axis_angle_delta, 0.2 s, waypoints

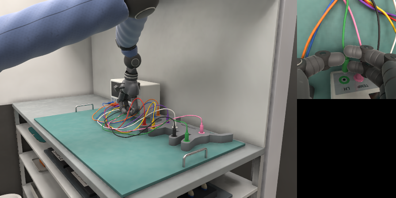R 809 -219 937, 10 22 -97, 25 94 23, 0, tips 0 -14 159, 15 4 160, -15 12 161. Base. Camera -10 -1005 1230, 76 61 -19, 63 -78 0

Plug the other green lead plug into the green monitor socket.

position: 0.8 -0.2 -0.2; rotation: 0.12 0.60 -0.79 1.3; gripper: 0.0; thumb: 0.0 1.4 -0.9; index: 0.0 -1.1 -0.7; middle: 0.0 -1.3 -0.7
base: 0.0 0.0 0.0
